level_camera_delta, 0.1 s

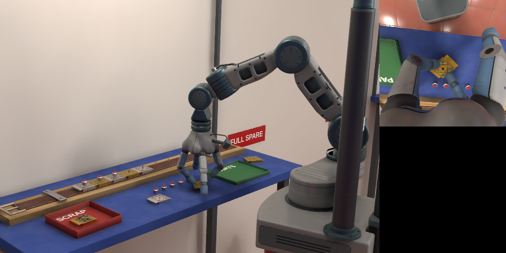R 46 673 1809, 0 100 0, -100 0 -10, 25, tips 0 -22 154, 111 0 148, 0 22 154, -111 0 148. Base. Camera 703, 1 27 96, 100 -2 0

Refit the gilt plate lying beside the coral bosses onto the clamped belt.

R492476507500512500485t500518491i493500504m500471483r507500505 B500500500
